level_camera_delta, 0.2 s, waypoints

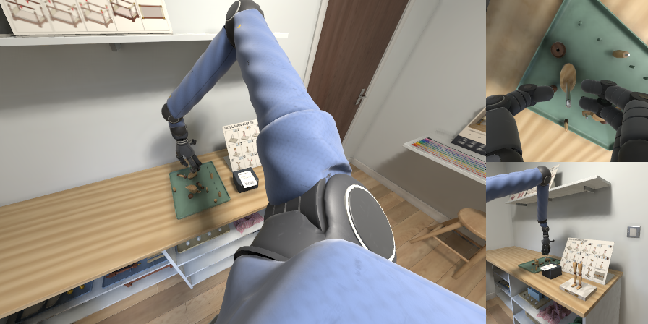R -311 644 706, 0 100 1, 83 0 -56, 39, tips 0 -32 159, 15 30 160, -15 31 160. Base. Head -56 40. Camera 725, 0 65 76, 100 0 0

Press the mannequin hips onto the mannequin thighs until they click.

R501512501500500500499t500500500i500500500m500500500 B500500500 E501500
